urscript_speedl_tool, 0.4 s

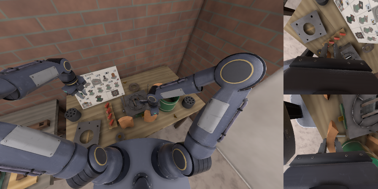R 71 621 301, 1 100 0, -18 0 98, 25. L -372 487 356, -1 100 0, 34 0 94, 19. Base. Camera 1592, 0 80 60, 100 0 0

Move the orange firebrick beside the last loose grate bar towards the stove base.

speedl(in_tool([0.058, -0.004, 0.081, 0.00, -0.01, -0.59]), a=5) # right
rq_move(254) # right
speedl(in_tool([0.000, 0.000, 0.000, 0.00, 0.00, 0.00]), a=5) # left
rq_move(210) # left
set_base([0.000, 0.000, 0.000])
